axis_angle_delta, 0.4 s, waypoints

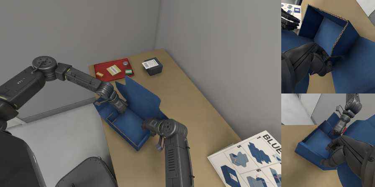R 536 -115 943, -1 1 -100, -12 99 1, 35, tips 13 15 105, 18 63 105, 3 63 106, -11 63 103, -23 65 92. L 525 111 872, 25 27 -93, -12 96 24, 0, tips 15 -29 91, 16 -41 91, 6 -38 52, -8 -36 47, -18 -35 43. Base. Camera 351 -241 1571, 40 42 -81, 75 -66 2

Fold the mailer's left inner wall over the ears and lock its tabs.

right position: -0.7 4.0 -0.1; rotation: -0.33 -0.80 0.50 0.7; gripper: 7.4; thumb: 0.0 -1.9 0.0; index: 0.0 1.9 0.0; middle: 0.0 1.9 0.0; ring: 0.0 1.9 0.0; little: 0.0 1.8 -0.4
left position: 0.0 0.0 -0.1; rotation: 1.00 -0.01 -0.06 0.3; thumb: 0.1 -1.8 -1.2; index: 0.4 1.5 -1.3; middle: 0.0 0.0 0.1; ring: 0.0 0.1 0.0; little: 0.1 0.1 0.1
base: 0.0 0.0 0.0
